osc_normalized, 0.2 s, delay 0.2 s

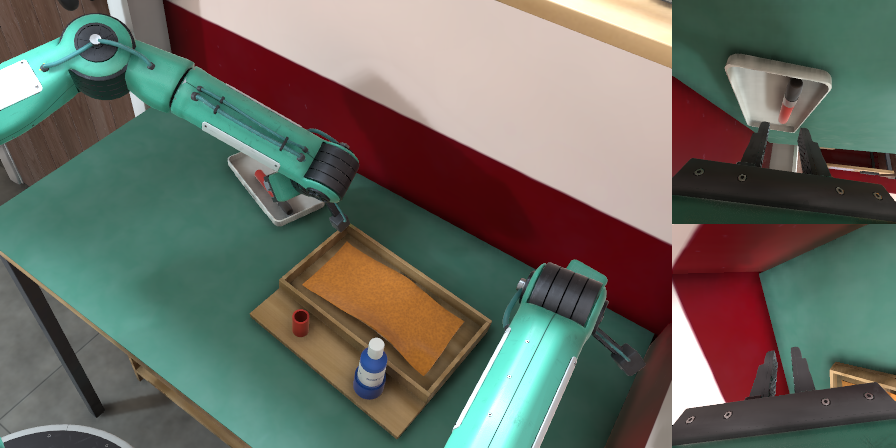R 835 -398 158, 61 13 -78, -76 -19 -62, 18. L 690 113 65, 3 71 -70, -100 4 0, 36. Base. Camera 258 -565 883, 42 50 -76, 80 -60 5

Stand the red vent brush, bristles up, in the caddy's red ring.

[0.000, 0.000, 0.000, 0.000, 0.000, 0.000, 0.67, -0.010, 0.028, -0.108, 0.001, 0.001, -0.007, 0.34, 0.000, 0.000, 0.000]
